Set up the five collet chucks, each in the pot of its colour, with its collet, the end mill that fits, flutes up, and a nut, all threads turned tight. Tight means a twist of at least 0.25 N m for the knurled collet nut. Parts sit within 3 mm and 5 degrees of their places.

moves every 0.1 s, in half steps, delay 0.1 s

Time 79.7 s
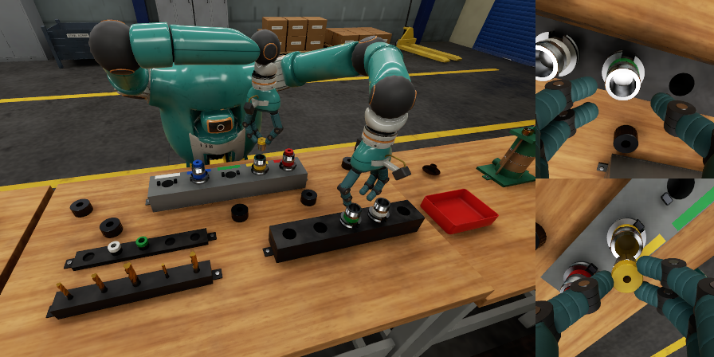C538 R503593411501600501410500544016t500483645i512517647m488515647e431532388 L558600360500600500411500454042t500530645i512471646m488471647e572542434

R497526497 L500538500
R499524502 L500532500
R500522500 L500526500
R500520500 L500514500
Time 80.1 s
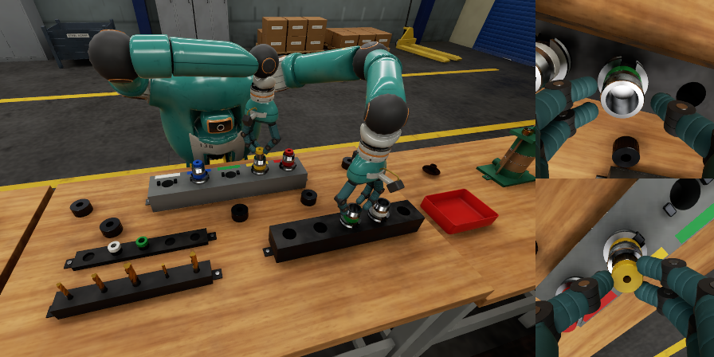C538 R502599410500600501410499544016t500483645i512517647m488515647e431535386 L558608360500600500411500454042t500530645i512471646m488471647e573545434

R500518500 L500504500
R499512502
hold
hold
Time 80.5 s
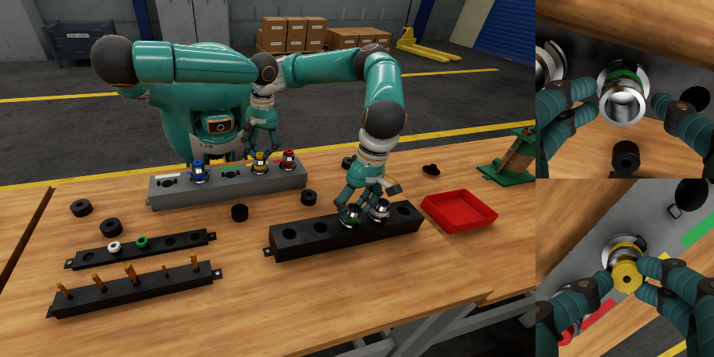C538 R502603410500600501410499544016t500483645i512517646m488515646e431537386 L558610360500600500411500454042t500530645i512471646m488471647e574546433

hold
Rt500506498i500495499m500496499 Lt500495500i500505500m500505500
R500500500t500501500i500499500m500499500
Rt500499500i500502500m500502500 Lt500495500i500505500m500505500
Rt500498500i500503500m500503500 Lt500495500i500505500m500505500
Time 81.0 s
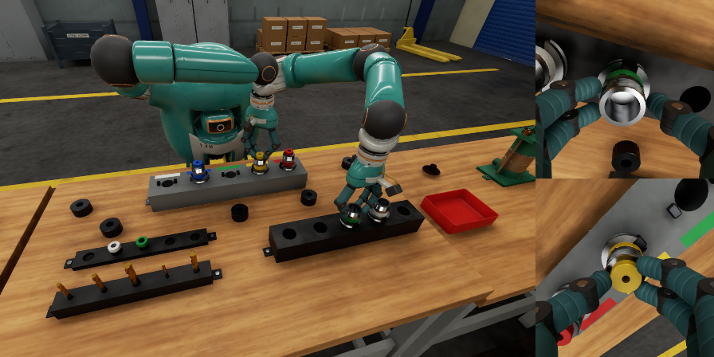C538 R502603410499600501410499544019t500481646i512517647m488515647e432537386 L558610360500600500411500454033t500525645i512475646m488475647e574546433

R500500500t500497499i500504500m500504500 Lt500495500i500505500m500505500
R500498500t500496499i500505500m500506500 Lt500501500i500505500m500505500
R500490500t500497500m500506500 Lt500494498i500504499m500504499
R501480498i500502500m500504500 Lt500482494i500512496m500512496
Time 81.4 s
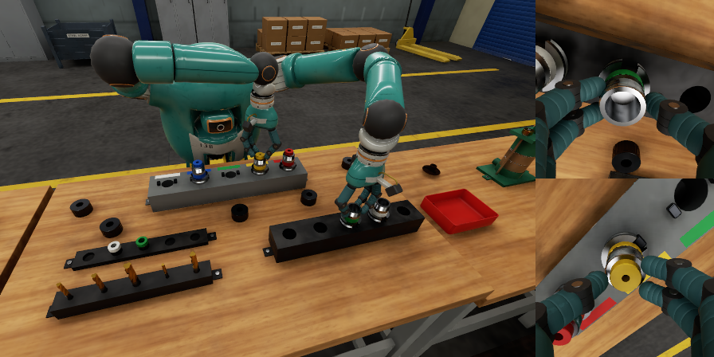C538 R502602410499600501410499544026t500477645i512521646m488520646e432537386 L558610360500600500411500454030t500524646i512477647m488478647e574546433

R494478493 Lt500472487i500520492m500520492
R487484489 L498496499t500471486i500522491m500522491
R480490484 L500478500t500471486i500523491m500523491
R473494477500498500500 L500458500
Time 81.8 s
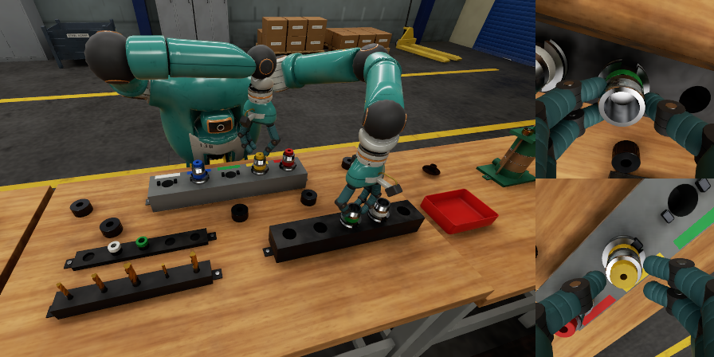C538 R500598408500600501410499544029t500476646i512523646m488523647e430535386 L558610360500600500411500454025t500521645i512478646m488479646e573546433

R463498469 L498442499
R455502461 L495438502
R451504455 L486448510500508500500
R451506455 L475464516500518500500
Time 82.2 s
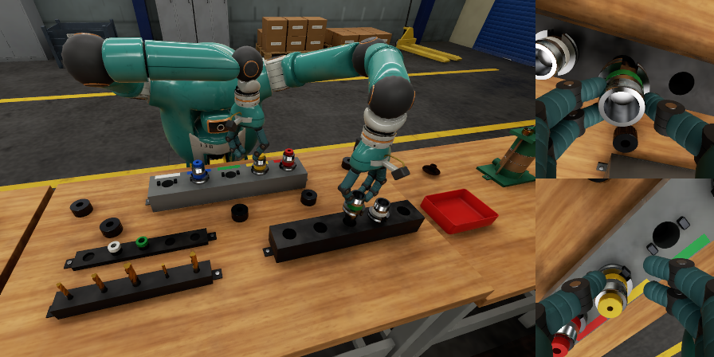C538 R492598400500600501410499543029t500476646i512523646m488523647e421536383 L557598361500600500411499454025t500521645i512478646m488479646e572543434

R451508455 L458474527500528500500
R449508455 L444478534500534500500e502476518
R447508454 L436482538500536500500
R449508455498498499500e443504498 L434484537500538500500
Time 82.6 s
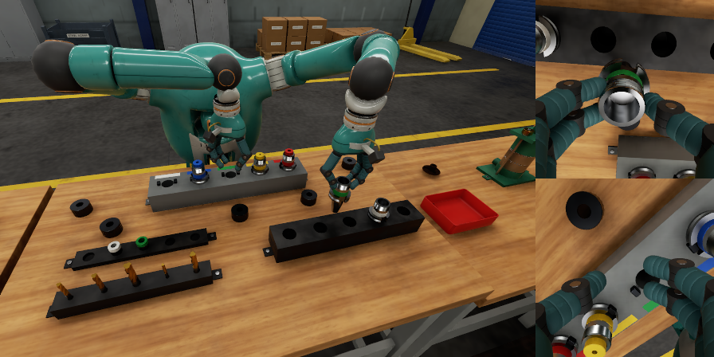C538 R481600390500600501410499543029t500476646i512523646m488523647e408538380 L547593367500600500403500475025t500521645i512478646m488479646e573539437

R449510455 L437486536500538500500
R451510455 L439486537500536500500
R451510455 L436486538500536500500
R449510455 L436488538500538500500
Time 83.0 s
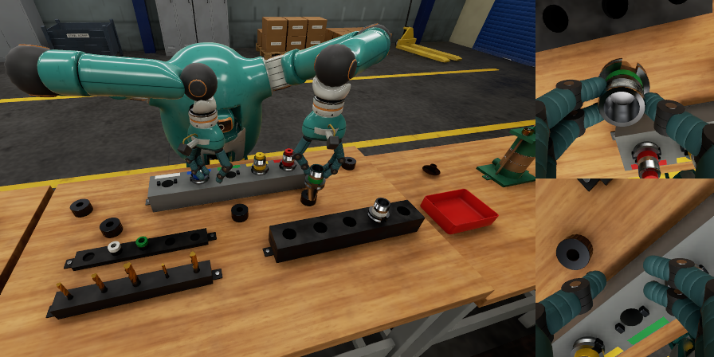C538 R468602378500600501409500542029t500476646i512523646m488523647e393541379 L531591376500600499400500507025t500521645i512478646m488479646e572535439

R449512455 L436490538500538500500
R449512455500498500500 L436490538502536501500
R451512455 L436490538502536501500
R451514455 L436490538500538500500e480484490
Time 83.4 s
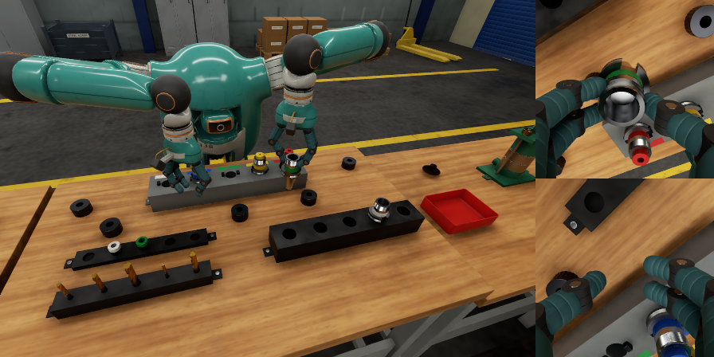C538 R458605369501600501409500542029t500476646i512523646m488523647e385544380 L519589383500600499405500532025t500521645i512478646m488479646e571534438

R451514455 L437490536500536500500
R451514455 L436492538500536500500
R451516455e463506512 L436494538500538500500
R452518456498500499500 L436494538500536500500
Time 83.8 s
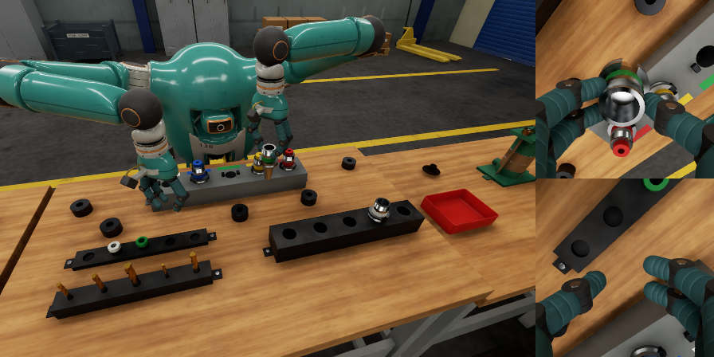C538 R447608359501600501409500542029t500476646i512523646m488523647e377547381 L504588391500600499418501557025t500521645i512478646m488479646e566531435

R456518459 L436496538500536500500
R460518465 L436498538500536500500
R466518470500498500500 L436500538502536501500e463488479
R471518474 L440504535502536501500
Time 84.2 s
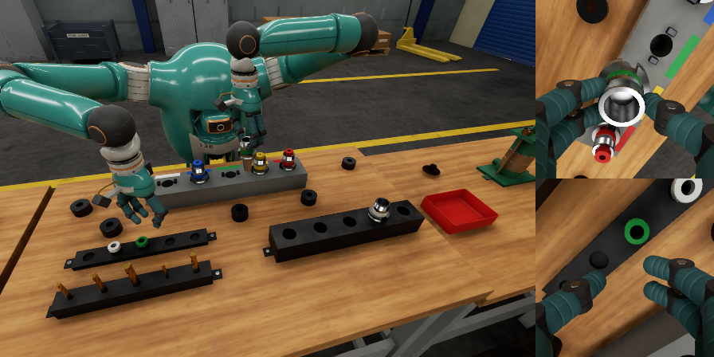C538 R437613350501600500409501541029t500476646i512523646m488523647e370550383 L488588401500600499440501580025t500521645i512478646m488479646e558529429

R479516481 L453508527500530500500
R485514488 L469512518500522500500
R494508493 L485508511
L495500502499502502500
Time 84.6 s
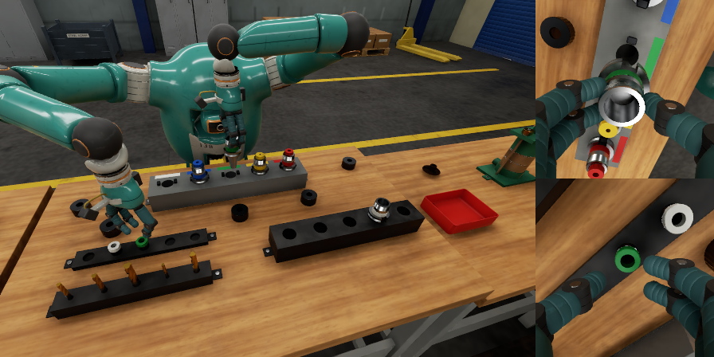C538 R433615347501600500409501541029t500476646i512523646m488523647e368551383 L481590405500600499454501589025t500521645i512478646m488479646e553529426

hold
R499500502
R499504502 L500500500
R500520500 L494512498502498501500
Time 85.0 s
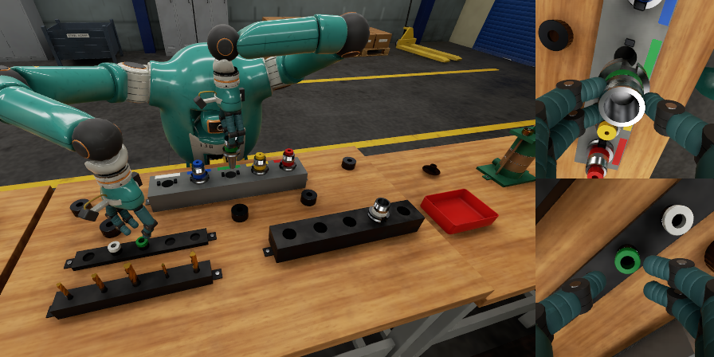C538 R433616347501600500409501541029t500476646i512523646m488523647e368552383 L481590405499600499454501589025t500521645i512478646m488479646e553529426

R500536500 L489528496
R498540499 L491536495503498499500
R498532499 L496540499
R500518500 L500540500e499514491
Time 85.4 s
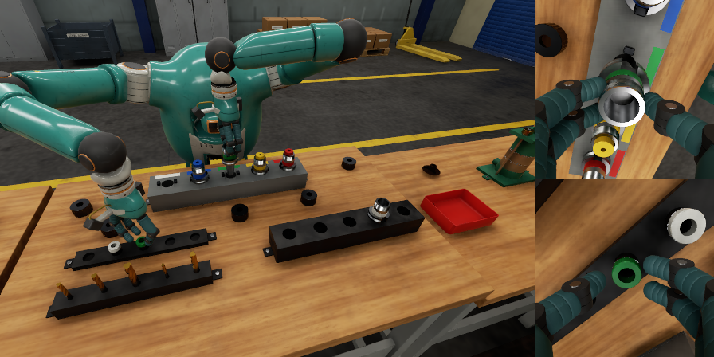C538 R433623346501600500409501541029t500476646i512523646m488523647e368554383 L479597404500600500453500588025t500521645i512478646m488479646e551532423

L500540500e498510493
L500534500
L500526500
L500522500
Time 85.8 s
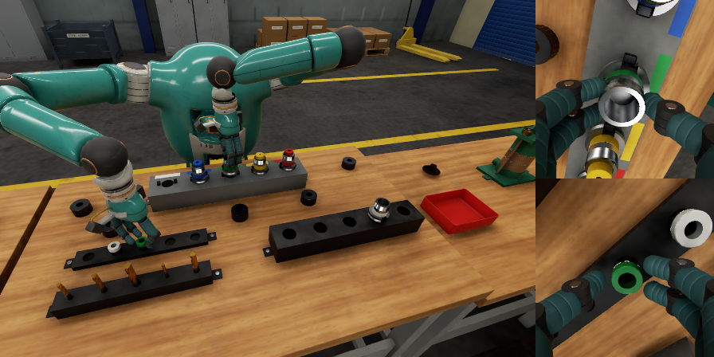C538 R433624346501600500409501541029t500476646i512523646m488523647e368555382 L479607404500600501453499588025t500521645i512478646m488479646e551536421

L500516500
L499508502
hold
hold
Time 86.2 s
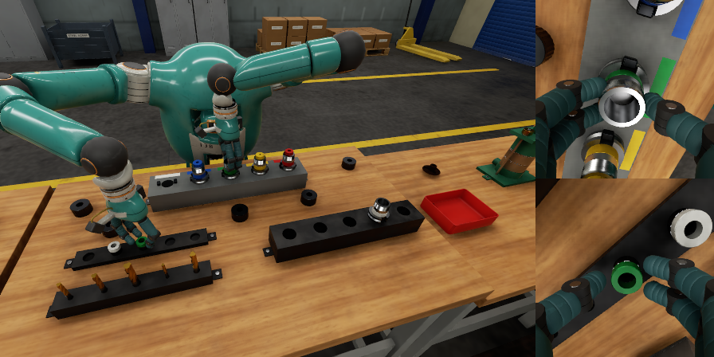C538 R433624347501600500409501541029t500476646i512523646m488523647e368555382 L479609405500600500453500588025t500521645i512478646m488479646e551537420

Rt500504500i500496500m500496500 Lt500479491i500518493m500518493
Rt500505500i500495500m500495500 Lt500492497i500506498m500506498
Rt500505500m500495500 Lt500501500i500499500m500499500
Rt500505500i500495500m500495500 Lt500502500i500498500m500498500
Rt500505500i500495500m500495500 Lt500503500i500497500m500497500
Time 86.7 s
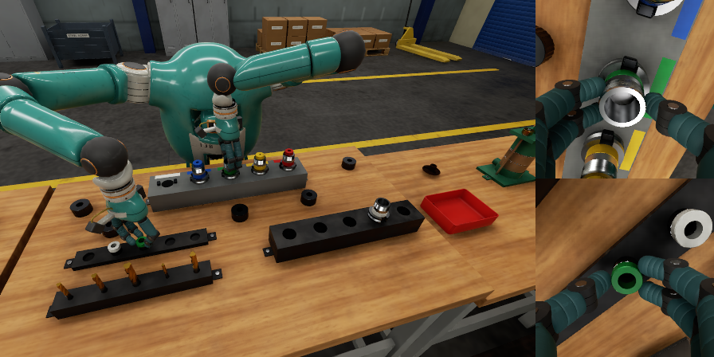C538 R433624346501600500409501541020t500481646i512518647m488518647e368555382 L479609405500600500453500588030t500524645i512477646m488477647e551537420

Rt500501500i500499500m500499500 L500498500t500503500i500496500m500496500
Rt500505498i500497499m500497499 L500480500500496500500t500506500i500495500m500494500
Rt500510496i500493497m500493497 L503460499500492500500
Rt500513494i500491496m500491496 L515452495500484500500t500503500
R500498500t500512495 L532452489500478500500m500499500
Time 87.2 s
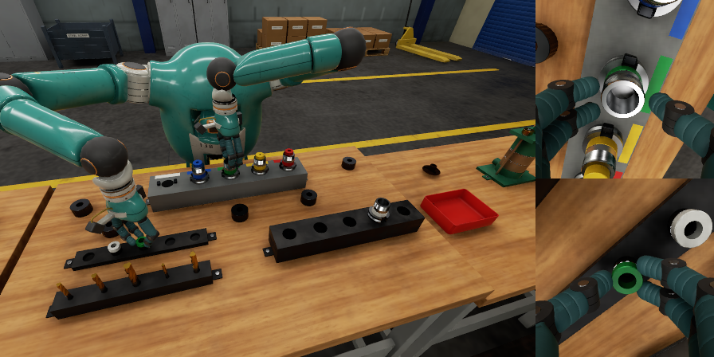C538 R433624346501600500409501541017t500483646i512517647m488517647e368555382 L479603404500600500449500586041t500530645i512471647m488471647e552534422

R502484501t500512495i500491497m500491497 L553460478500470500500
R503470503m500490497 L571468471500466500500e547490539
R510464512 L580478469500464500500e550494543
R520464525 L583484467500464500500e549502540
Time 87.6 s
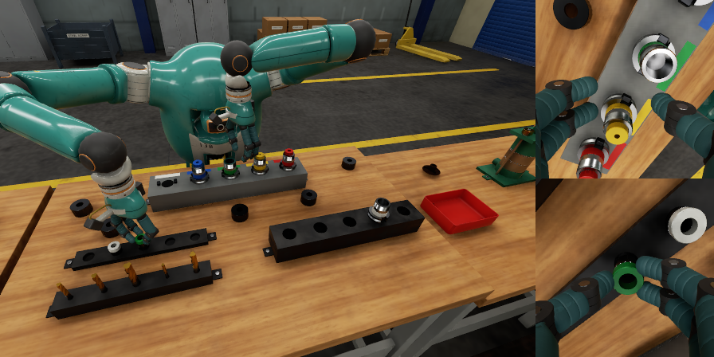C538 R434620347501600500409501541016t500484645i512517646m488517646e368553383 L492595399499600500431499572042t500530645i512471647m488471647e562532431

R531462537 L583490467500464500500e544508536
R540458547 L584490466500464500500e540506537
R547456556 L583494467501464498500
R550454560e529468498 L583494467499464497500
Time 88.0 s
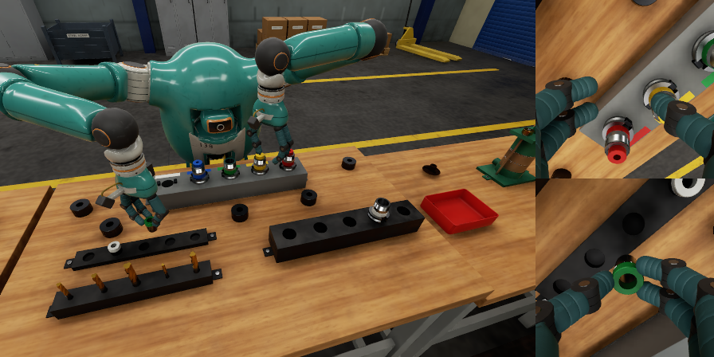C538 R440613355501600500409501541016t500484645i512517646m488517646e370550383 L509593393499600500415499553042t500530645i512471647m488471647e569533437

R551456562 L584498466498464499500
R552458565 L586498466500462500500
R553460563 L584500466500462500500
R553464563 L581502467501464498500e515506516
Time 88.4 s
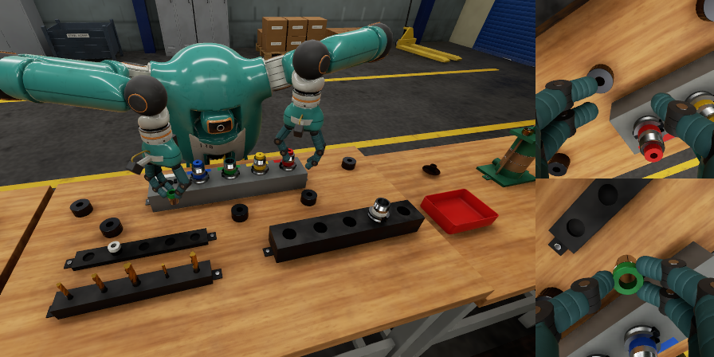C538 R452602370501600500409501541016t500484645i512517646m488517646e379542382 L530592384499600500403499523042t500530645i512471647m488471647e577537444

R553464563 L581502467499466497500e511506511
R554464566 L584504466498464499500e510508508
R554468566502502501500 L583508467500464500500e507508505
R554468566 L581506467500464500500
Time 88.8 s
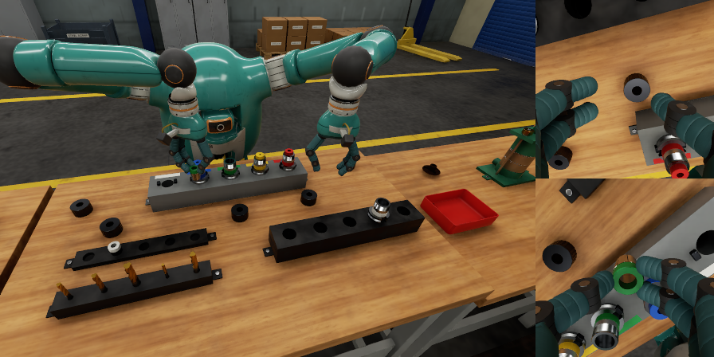C538 R463595383501600500409501541016t500484645i512517646m488517646e388537382 L546593378499600500400499499042t500530645i512471647m488471647e579538445

R554474566 L581508467498464499500
R553480563 L581512467499464497500
R549490557 L579514468501464498500
R541500550 L572516470500468500500
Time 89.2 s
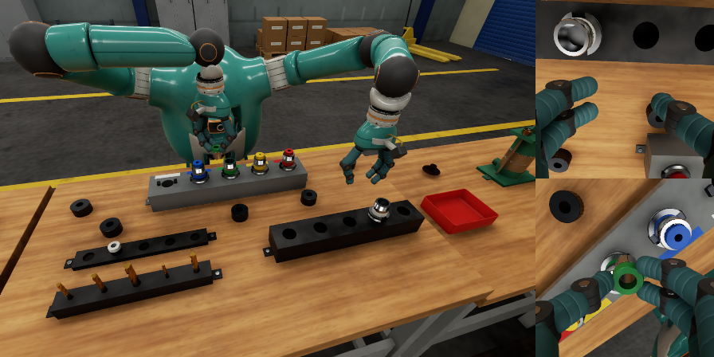C538 R475589398500600500409500541016t500484645i512517646m488517646e401532383 L565595371499600500404499472042t500530645i512471647m488471647e579541444

R528512534 L553520478498476499500
R514518518 L534520485499482497500
R504514506e506500500 L515512493
Re499496502
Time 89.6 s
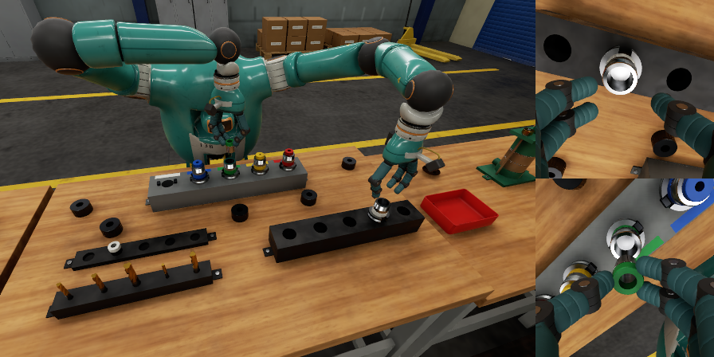C538 R481591406500600501409500541016t500484645i512517646m488517646e410531384 L578599365500600500412500452042t500530645i512471647m488471647e578544440

hold
hold
R495512490501500498500 L500514500
R491526484 L500528500
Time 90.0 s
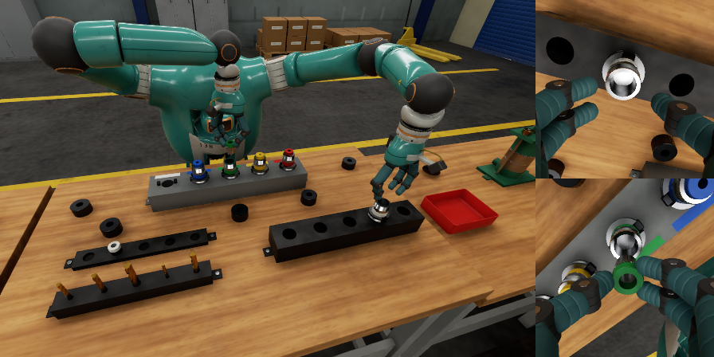C538 R481592406501600501409500541016t500484645i512517646m488517646e410530384 L578599365500600500412500452042t500530645i512471647m488471647e578544440

R492530486 L501536498
R498526495 L501536498
R500524500 L500534500
R499522502 L499526502
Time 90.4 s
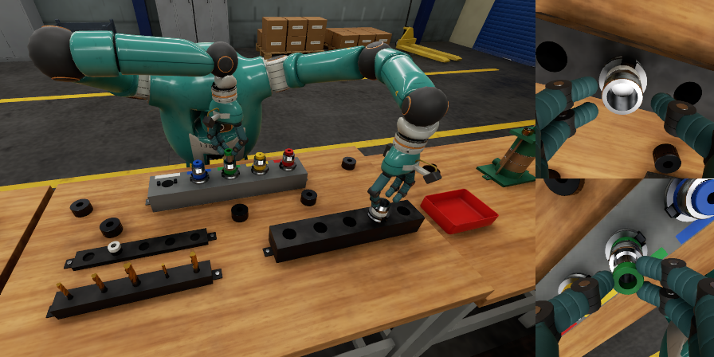C538 R480598403501600501409501541016t500484645i512517646m488517646e408534382 L578607365500600500412500452042t500530645i512471647m488471647e579547440

R499522502
R500520500 L500504500
R500512500
hold
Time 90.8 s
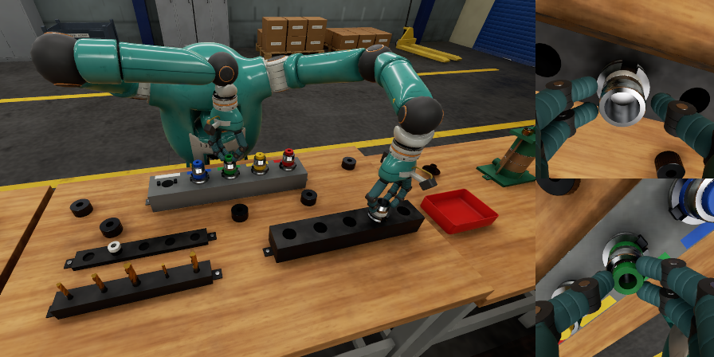C538 R480602403501600501409501541016t500484645i512517646m488517646e408536381 L578610365500600500412500452042t500530645i512471647m488471647e580548440

hold
R500500500t500506498i500495498m500495498 Lt500496500i500505500m500505500
R500498500t500501500i500500501m500500501
Rt500499500i500502500m500502500 Lt500496500i500505500m500505500
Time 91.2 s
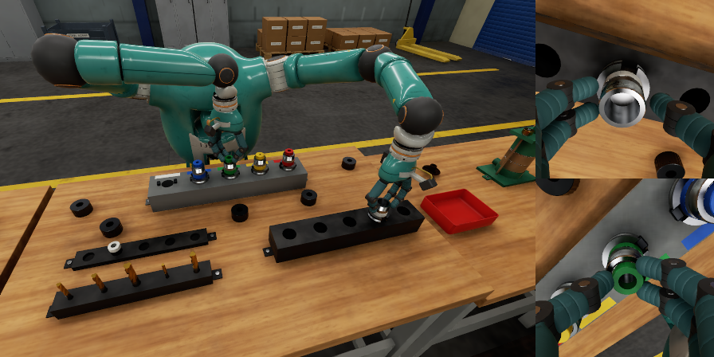C538 R480603403501600501409501541017t500483645i512517646m488517646e409536381 L578610365500600500412500452038t500528645i512473647m488473647e580548440

Rt500498500i500503500m500503500 Lt500496500i500505500m500505500
R500500500t500497499i500504499m500504499 Lt500496500i500505500m500505500
R500498500t500496500 Lt500496500i500505500m500501500
R500490500t500497500i500502500 Lt500496499i500504499m500504499
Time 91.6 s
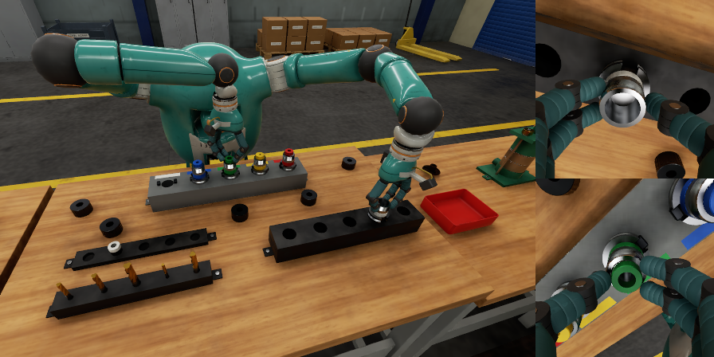C538 R480603403501600501409501541023t500480645i512520646m488520646e408536381 L578610365500600500412500452030t500524645i512477647m488477647e580548440

R501482498t500498500 Lt500485495i500512496m500513496
R498478495t500498500 Lt500475489i500520492m500521492
R495480492i500501500 L498496499t500472487i500522491m500523491
R490482486m500501500 L498480499t500472487i500523491m500524491
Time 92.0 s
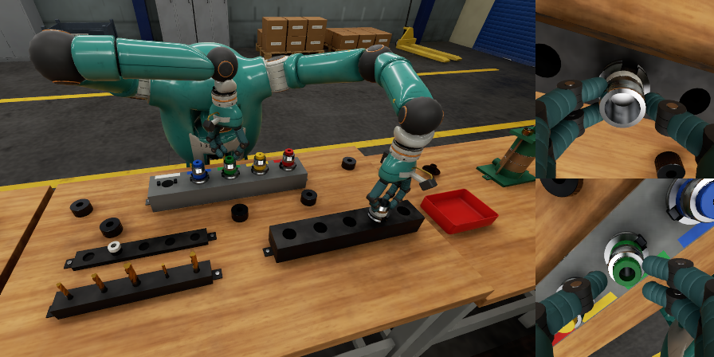C538 R480598403501600501409501541028t500477645i512522646m488522646e407534381 L578610365500600500412500452026t500522645i512479646m488479646e580548440

R485486477500502500500 L500458500
R480488469 L500444500
R476492463 L497440501e489474500
R471494457500502500500 L486448503500504500500e490474503
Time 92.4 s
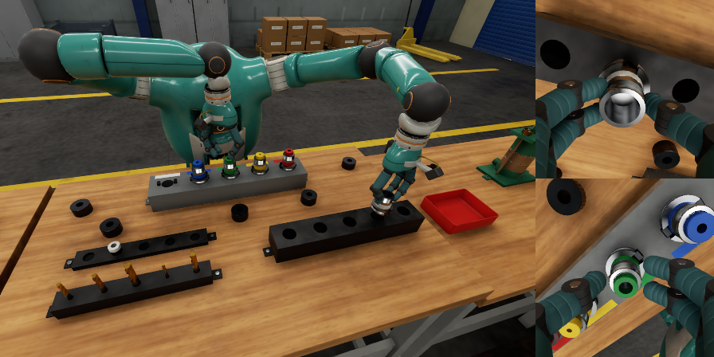C538 R476596396501600501409501542029t500476645i512523646m488523646e401535381 L577600365500600499412500452025t500521645i512479646m488479647e578544440

R468494454 L472460506500510500500e494480504
R467496451500502500500 L449466510500518500500e495482502
R466498449 L428466515500524500500e494480504
R466498449 L411466520500528500500e492478503
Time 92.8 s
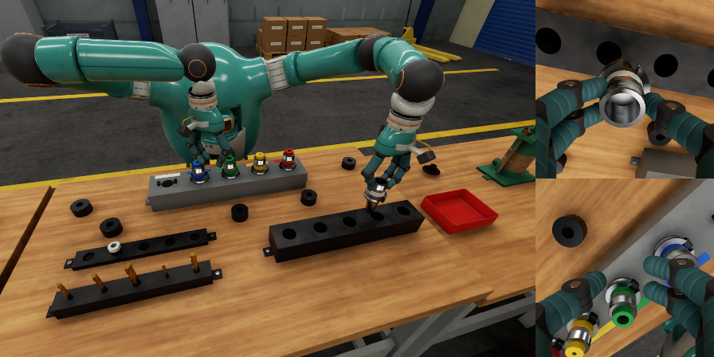C538 R470595386502600501410501543029t500476645i512523646m488523646e395536381 L569594367500600499408500461025t500521645i512479646m488479647e577541441

R466498449500502500500 L404466521500530500500e489478500
R466500449 L402468521500530500500e485480494
R466502449497502501500 L402470521500530500500e480478490
R468502449 L402472521502530501500e475478486
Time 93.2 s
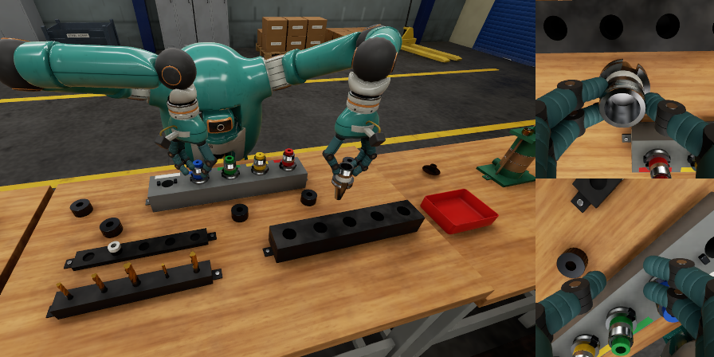C538 R462594375502600502410501544029t500476645i512523646m488523646e388539381 L548587371500600499401500483025t500521645i512479646m488479647e575536441

R468500449500502500500 L402472521500530500500e473480481
R466502449500502500500 L400474520500532500500e469480480
R466504449 L400476520500532500500e464480476
R468506449 L402478521502530501500e461482474
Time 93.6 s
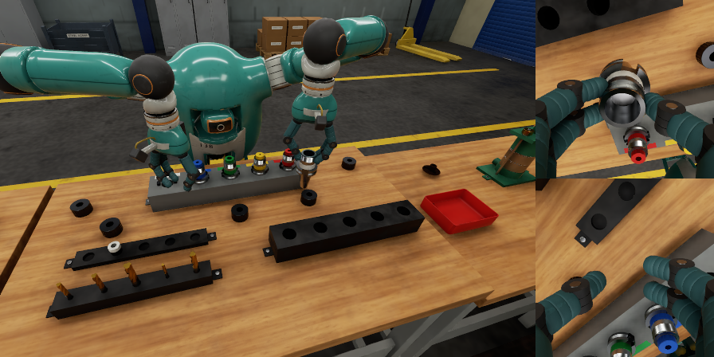C538 R455595363501600501411501546029t500476645i512523646m488523646e382541381 L526582375501600499400501507025t500521645i512479646m488479647e569532438

R469502447500502500500 L402476521500530500500e458480475
R466504449 L400480520500530500500e454482474
R468504449497502501500 L400480520499530502500e449482472
R468506449 L400484522500530500500e444484472
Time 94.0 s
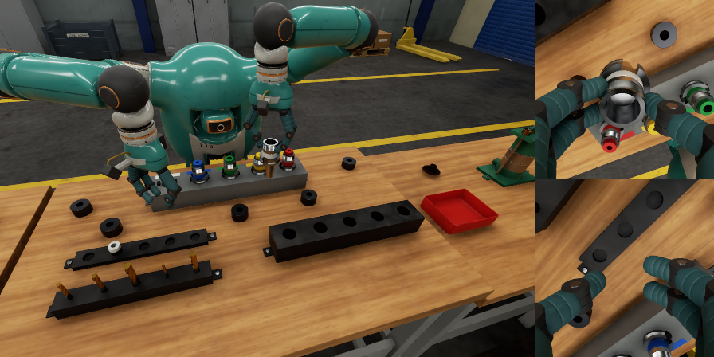C538 R448596351501600501411501546029t500476645i512523646m488523646e379543382 L504577380501600499405501530025t500521645i512479646m488479647e560528432

R468504449 L400484522500530500500e438484472
R466506449500502500500 L400486522500530500500e435486473
R466506449 L400488522500530500500e431488474
R468508449497502501500 L400492522502530501500e430494475
